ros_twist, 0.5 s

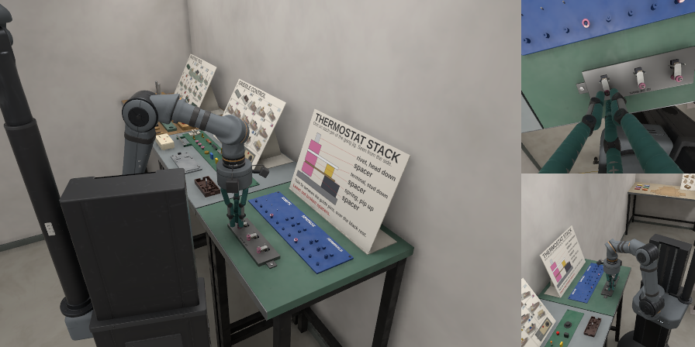R 148 -243 40, 0 0 -100, -68 -73 0, 13. Base. Camera -784 -145 713, 86 -16 -48, -19 -98 -1

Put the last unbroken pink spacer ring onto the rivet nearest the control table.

twist: {linear: {x: 0.000, y: 0.000, z: -0.002}, angular: {x: 0.00, y: 0.00, z: 0.00}}
gripper: {position: 0.030}
cmd_vel: {linear: {x: 0.000, y: 0.000}, angular: {z: 0.000}}
